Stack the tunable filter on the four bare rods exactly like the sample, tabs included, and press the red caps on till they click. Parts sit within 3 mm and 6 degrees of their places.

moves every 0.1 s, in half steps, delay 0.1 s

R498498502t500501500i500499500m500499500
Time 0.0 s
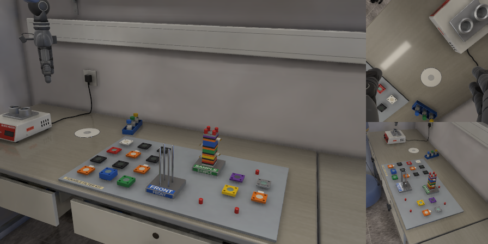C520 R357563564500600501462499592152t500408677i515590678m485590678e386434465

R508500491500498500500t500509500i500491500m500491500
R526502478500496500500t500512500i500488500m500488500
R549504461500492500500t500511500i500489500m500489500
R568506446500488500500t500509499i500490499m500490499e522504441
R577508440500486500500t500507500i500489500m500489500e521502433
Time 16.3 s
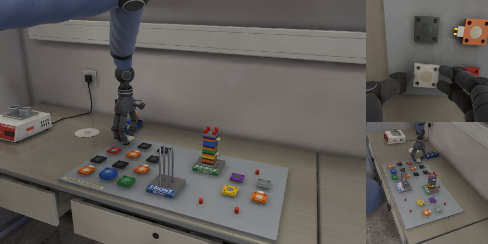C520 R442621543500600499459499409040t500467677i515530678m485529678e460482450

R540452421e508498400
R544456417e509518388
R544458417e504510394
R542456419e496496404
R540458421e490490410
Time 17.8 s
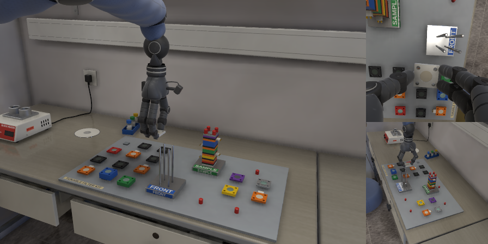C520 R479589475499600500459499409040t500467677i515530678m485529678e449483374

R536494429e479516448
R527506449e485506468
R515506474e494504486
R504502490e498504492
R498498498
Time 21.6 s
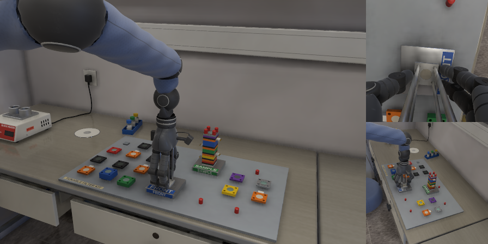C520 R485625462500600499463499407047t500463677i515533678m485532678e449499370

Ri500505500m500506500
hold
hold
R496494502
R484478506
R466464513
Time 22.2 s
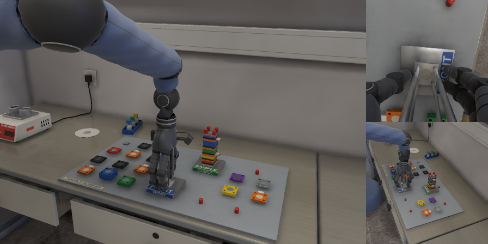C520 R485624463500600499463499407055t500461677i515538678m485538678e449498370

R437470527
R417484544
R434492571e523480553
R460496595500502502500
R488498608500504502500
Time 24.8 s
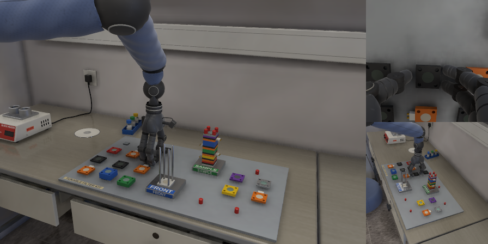C520 R472629510500600499459499409052t500462677i515537678m485536678e462495414

Rt500505500
Rt500506500i500494500m500494500
Rt500506500i500495500m500494500
Rt500506500i500494500m500494500
Rt500503499i500499499m500499499
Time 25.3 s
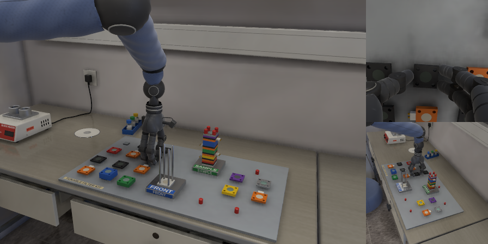C520 R472629510500600500459500409041t500465678i515529679m485528679e462495414

Rt500506498i500497499m500497499
Rt500507498
Rt500508498
R496486496m500496499
R498462492e496480492
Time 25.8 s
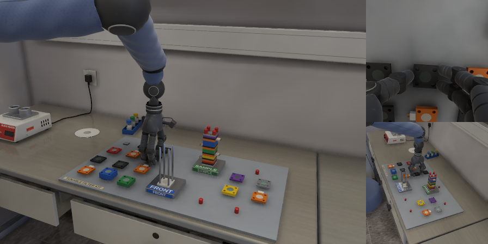C520 R472629510500600499459499409040t500466677i515529678m485528678e462495414

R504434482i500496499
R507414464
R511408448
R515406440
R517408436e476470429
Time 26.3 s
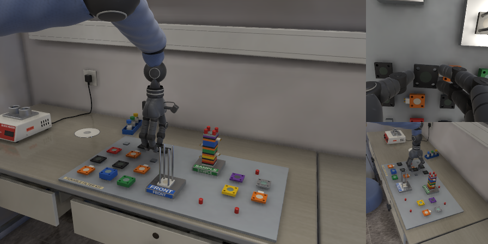C520 R475608499500600500459500409040t500466677i515529678m485528678e458487399

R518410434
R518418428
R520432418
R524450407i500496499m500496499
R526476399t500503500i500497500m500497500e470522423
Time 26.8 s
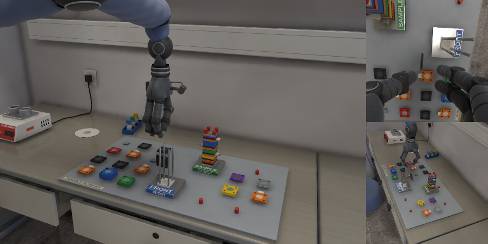C520 R481588478499600500459500409030t500472675i515525677m485524677e450485377

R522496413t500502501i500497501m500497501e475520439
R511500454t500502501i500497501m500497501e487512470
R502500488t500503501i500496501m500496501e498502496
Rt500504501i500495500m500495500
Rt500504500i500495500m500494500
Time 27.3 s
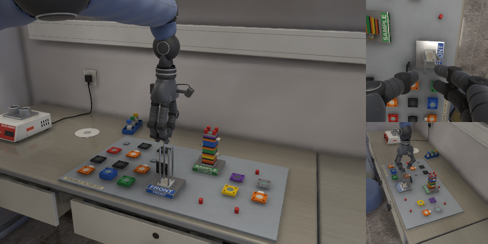C520 R485589466499600499459499409022t500476677i515520678m485520678e446487368

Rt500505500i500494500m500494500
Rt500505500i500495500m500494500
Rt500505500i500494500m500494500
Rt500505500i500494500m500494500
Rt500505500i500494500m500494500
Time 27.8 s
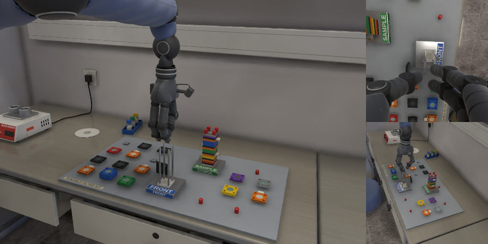C520 R485589466499600499459499409007t500483677i515513678m485511678e446487368

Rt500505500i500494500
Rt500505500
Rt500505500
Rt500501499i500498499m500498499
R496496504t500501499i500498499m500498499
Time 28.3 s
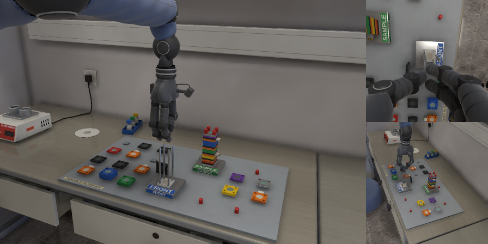C520 R485589466499600499459499409000t500490677i515507678m485507678e446487368

R494496522500502500500t500497499i500502499m500502499
R491498544500504500500t500491500i500511500m500511500
R488502568500506500500t500487501i500516501m500516501
R486510582500508498500t500489501i500515501m500515501
R488540570500506498500e525496563
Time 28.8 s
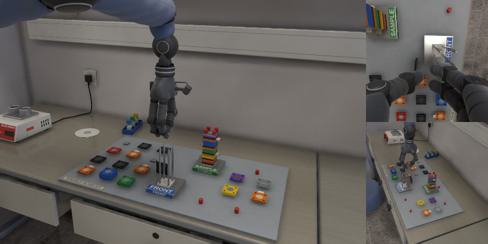C520 R483590480499600499455498411018t500478677i515519678m485519678e451483381

R489570546502504500500t500497500i500504500m500504500e519512542
R492586520e515528522
R496586504e512538512
R496570498e508530504
R496546498502500498500
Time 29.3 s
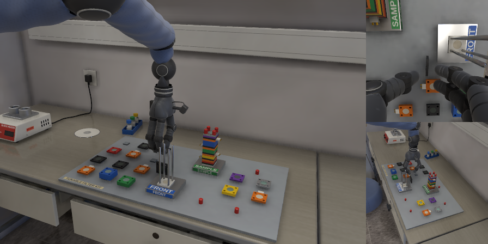C520 R482611486499600499454499411025t500476677i515523678m485523678e456488389

R496520498
hold
R498496500
hold
hold
hold
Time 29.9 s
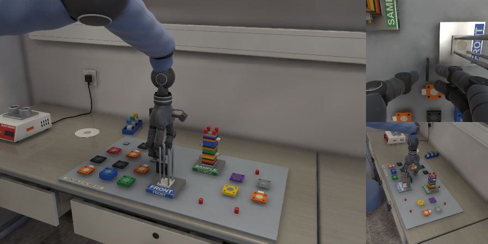C520 R482614486500600499454499411025t500475677i515523678m485523678e456490389

R496512500t500501500i500498500m500498500
R494528500500502500500t500504499i500496499m500496499
R496536500t500501500i500499500m500499500
R498534500t500504499i500497499m500497499
R496524500t500500501i500499500m500499500
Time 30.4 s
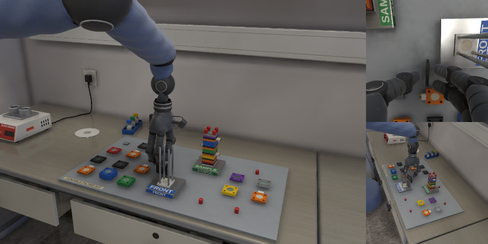C520 R482621486500600499453499412020t500478676i515521678m485521678e457492390

R496514500t500503499i500497499m500497499
R496504500t500499500i500501500m500501500
Rt500501500i500500501m500500501
Rt500500501i500501501m500501501
R498498500
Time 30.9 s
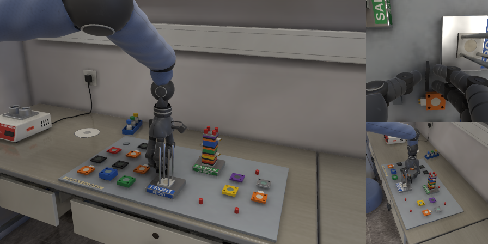C520 R481624486500600499453499412018t500479676i515520678m485520678e457494391

hold
hold
Rt500505500i500494500m500494500
hold
Rt500505500
Rt500505500i500494500m500494500
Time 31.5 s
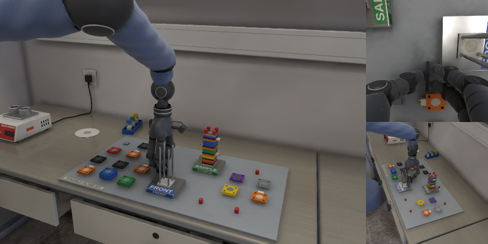C520 R481624486500600499453499412010t500483677i515515678m485516678e457494391

Rt500505500i500494500m500494500
Rt500505500i500494500m500494500
Rt500501499i500498499m500498499
Rt500504498i500497498m500497498
Rt500506497i500496498m500496498
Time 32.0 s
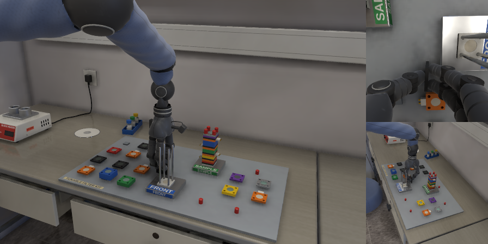C520 R481624486500600499453499412003t500486677i515511679m485512679e457494391

Rm500496498
R496486502
R494470504
R486464518500498500500
R475474539500496500500e507482530
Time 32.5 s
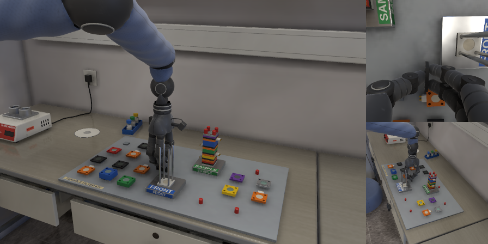C520 R480620488500600500453500412002t500487677i515511679m485512678e457492391

R465488553500494500500
R461494557498492500500
R463502555500494500500
R467510551500494500500
R475516537
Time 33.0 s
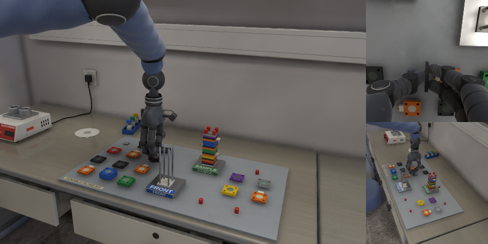C520 R471620502500600499459499409002t500487677i515511679m485512678e460490405

R484522518502498500500
R494518506e502508508
hold
hold
R496496500
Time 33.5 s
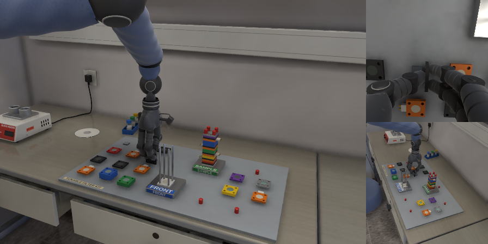C520 R470624505500600500460500409002t500487677i515511679m485512678e461491408

hold
Rt500503499i500498499m500498499
Rt500499500i500499500m500499500
Rt500498500i500502500m500502500
Rt500497500i500503500m500503500
Rt500497500i500505500m500504500
Rt500497500i500505500m500504500
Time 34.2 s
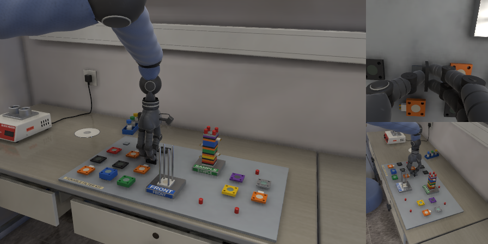C520 R470624505500600500460500409007t500484677i515513679m485514678e461491408

hold
hold
hold
Ri500500499
R498496502
R500498506
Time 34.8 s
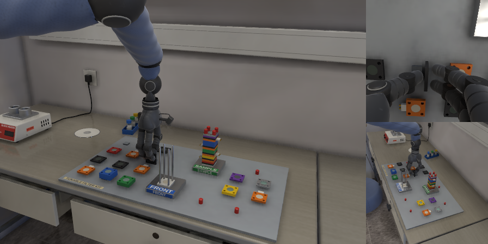C520 R470624505500600500460500409013t500482677i515517678m485517678e461491408

R500498508
R502500510
R502498510
R500498508
hold
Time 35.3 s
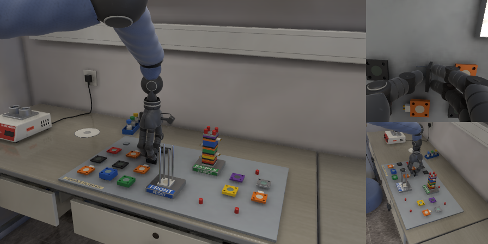C520 R471624507500600500460500409013t500482677i515517678m485517678e461491411

R498496502
hold
hold
R498498500
hold
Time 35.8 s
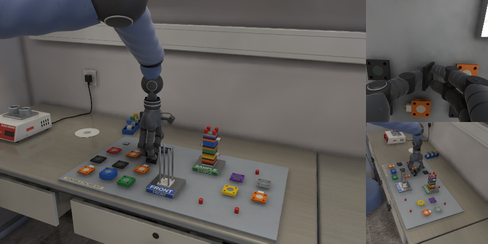C520 R471624507500600500460500409013t500482677i515517678m485517678e461491411

hold
hold
hold
R496500500t500498500i500502501m500502500
R498502502t500489500i500510501m500511500
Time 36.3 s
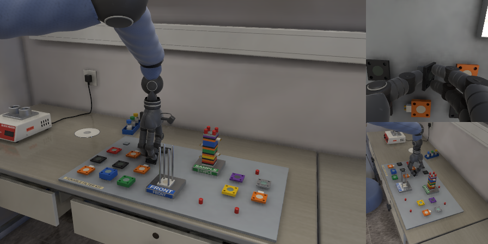C520 R471625507500600500460500409013t500481677i515517678m485517678e461491411

R498504502t500481500i500518501m500519500
R498506502t500481500i500519500m500519500
R498506502
R498504502
R498504504
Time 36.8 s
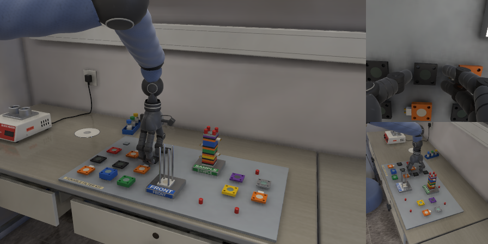C520 R471627508500600500460500409054t500461677i515538678m485537678e462493412

R498504504
R500504504
R500502504e502518500
R498500504e504528498
R498500502e504528498
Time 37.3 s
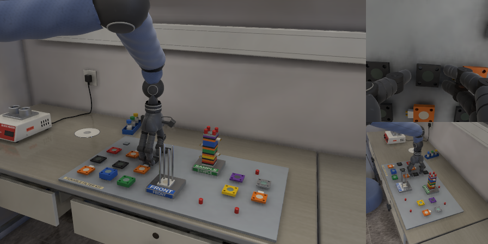C520 R472629509500600500460499409055t500460677i515538678m485538678e462496412

R500498504
hold
R498496504
hold
R498496502
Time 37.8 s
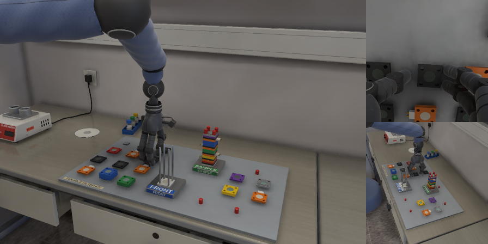C520 R472629510500600500460500409055t500460677i515538678m485538678e462497413

hold
hold
R498498496500502500500t500501500i500499500m500499500
R496500494500504500500t500502500i500498500
R496502494500504500500
R496502496
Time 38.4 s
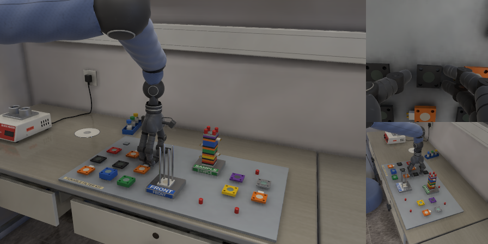C520 R472629509500600500458500409053t500462677i515537678m485537678e462497412

hold
R498500500m500499500
hold
Rt500500499
Rm500499499
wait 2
R498500500498500500500
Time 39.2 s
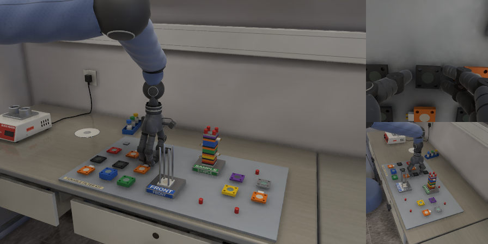C520 R472630509500600500457499410052t500462676i515537678m485536678e462498412

Ri500500499
Rt500500501
R496500498
Ri500500501
Ri500500501
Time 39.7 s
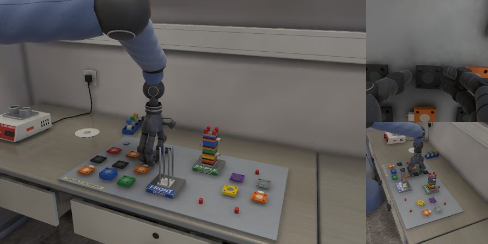C520 R472630509500600499457499410052t500462677i515537677m485536678e462498412

hold
hold
R496502498500500500500m500500501
hold
R498500500500500500500
hold
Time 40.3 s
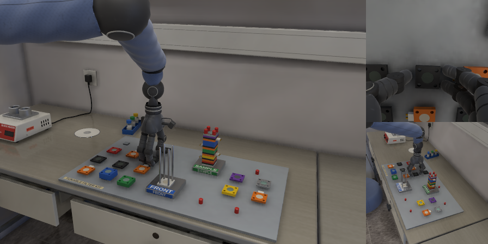C520 R472630509500600500457500410052t500462677i515536678m485536678e462498412

hold
Rt500505500i500495500m500495500
Rt500506500
Rm500494500
R496502498t500506500i500495500m500494500
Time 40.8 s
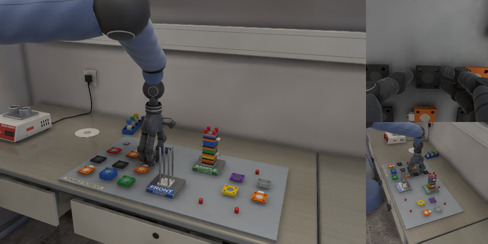C520 R472629509500600500457500410046t500465677i515532678m485533678e462498412

Rt500506500i500495500m500494500
Rt500507500i500495500
Rt500502499i500499500m500494499
Rt500504498i500498499m500497499
Rt500507498i500496499m500496499
Rt500508498m500496499
R498498498
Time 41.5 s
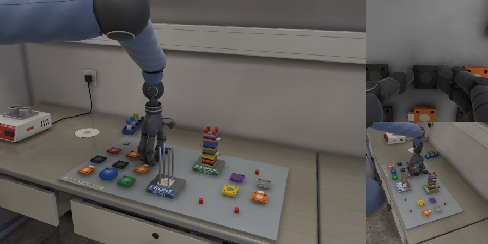C520 R472629509500600500457500410041t500467677i515529678m485530678e462498412

R498476496i500496499
R500450490
R505422474
R509408458e483464442
R513406446
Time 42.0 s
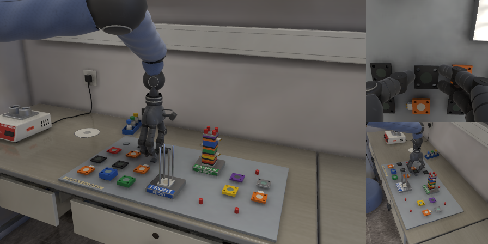C520 R474615503500600500457500410040t500467677i515529678m485530678e460492403

R517406438498498500500
R517408436
R519412434
R520424424e472486429
R522440413498498500500
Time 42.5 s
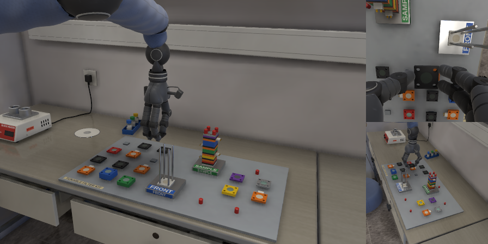C520 R479592485500600500458500409040t500467677i515529678m485530678e453487382

R524464405e468508423
R524488405498498500500e468510431
R520502424e475510447
R513508448e483512464
R503506476
